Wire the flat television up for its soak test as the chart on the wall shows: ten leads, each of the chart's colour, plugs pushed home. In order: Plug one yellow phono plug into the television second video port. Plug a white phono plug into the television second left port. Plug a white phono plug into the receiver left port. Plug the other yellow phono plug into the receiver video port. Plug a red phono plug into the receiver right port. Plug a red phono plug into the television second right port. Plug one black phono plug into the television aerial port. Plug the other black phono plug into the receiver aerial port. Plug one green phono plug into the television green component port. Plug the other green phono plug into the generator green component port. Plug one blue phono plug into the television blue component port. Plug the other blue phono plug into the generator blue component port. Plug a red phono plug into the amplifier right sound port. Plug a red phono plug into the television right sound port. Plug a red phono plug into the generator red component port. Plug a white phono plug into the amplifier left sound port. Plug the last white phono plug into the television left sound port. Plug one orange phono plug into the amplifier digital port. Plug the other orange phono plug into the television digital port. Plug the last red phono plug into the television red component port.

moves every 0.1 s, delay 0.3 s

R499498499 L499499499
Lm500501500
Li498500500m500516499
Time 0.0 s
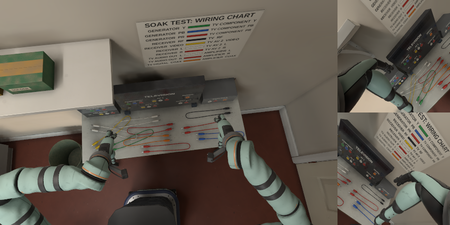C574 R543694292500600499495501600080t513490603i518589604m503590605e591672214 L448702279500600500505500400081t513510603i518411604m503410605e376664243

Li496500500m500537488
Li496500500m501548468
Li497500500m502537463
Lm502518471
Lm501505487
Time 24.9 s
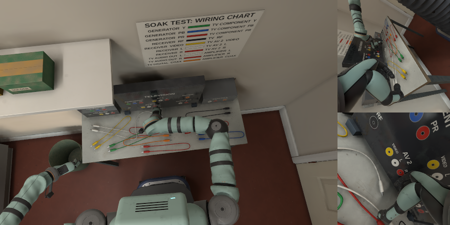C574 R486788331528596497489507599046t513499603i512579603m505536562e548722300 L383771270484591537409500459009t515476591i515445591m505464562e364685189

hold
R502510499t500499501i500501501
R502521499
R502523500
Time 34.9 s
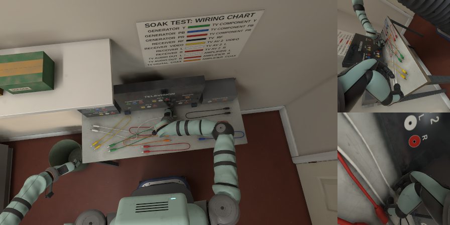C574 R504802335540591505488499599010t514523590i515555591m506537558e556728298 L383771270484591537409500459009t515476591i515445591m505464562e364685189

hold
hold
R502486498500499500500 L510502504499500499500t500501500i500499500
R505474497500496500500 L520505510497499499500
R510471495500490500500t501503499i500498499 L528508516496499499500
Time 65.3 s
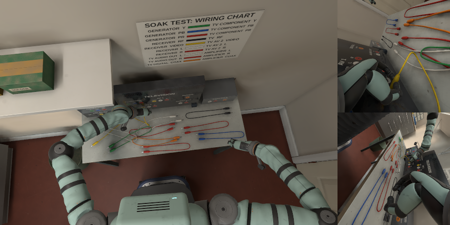C574 R581771295507591540402500518008t514525591i515554592m505537562e620688219 L465786338496593537400500490002t515472590i516452592m506463554e393718276

L499498501501501500500t501488494i502511494
L498498502t502482490i503516490
L497499503501501500500t502479487i504519486
L497499503501501500500t503478486i505520485m500500499
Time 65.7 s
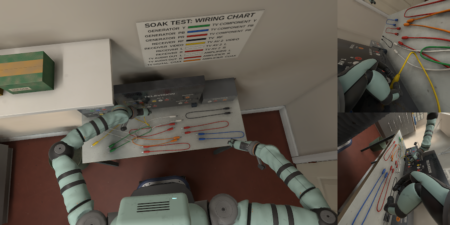C574 R581771295507591540402500518008t514525591i515554592m505537562e620688219 L465786338496593537400500490002t515472590i516452592m506463554e393718276

L497498503501501500500
L497498504501501500500
L497498505501501500500t502479486
L497498505
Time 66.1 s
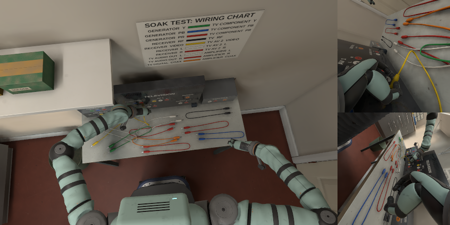C574 R582771295507591540402500518008t514525591i515554592m505537562e620688219 L465786339497592538400500492001t515471590i516452592m506463554e393719276

L497498506501501500500
L497498508
L497498509502500500500
L497498507
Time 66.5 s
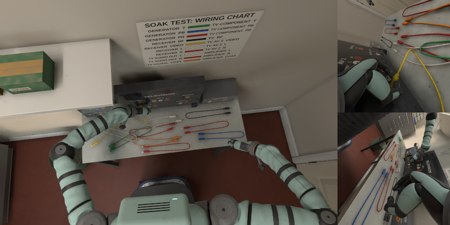C574 R582770295507591540402500518008t514525591i515554592m505537562e620688219 L465786340497592539400500494000t516470590i515452592m506463553e394720276

L497497505501500500500
L497497505
hold
hold
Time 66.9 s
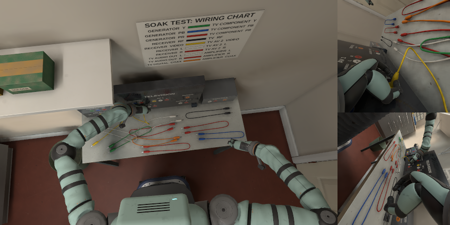C574 R582770295507591540402500518008t514525591i515554592m505537562e620688219 L464786342498591541400500495000t518469589i515452592m506463553e394721276

L498497502t500485492i504517489e501496501
L498497499t500495498i501506497
Lt500501500i500500501
L498496500t500501500i500499500
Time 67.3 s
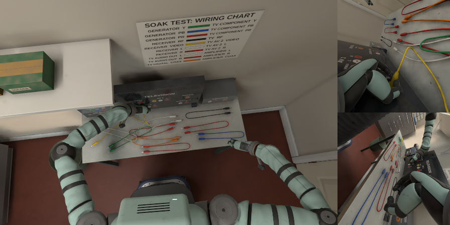C574 R582770295507591540402500518008t514525591i515554592m505537562e620688219 L464786342498591541400499496000t518469589i515452592m506463553e394721276

L499489497t500502500i500499499
L499482492t500500499i501502499
L497482485500497500500t500503500i500499499
L494486479500493500500t498505501i499495500m500501504
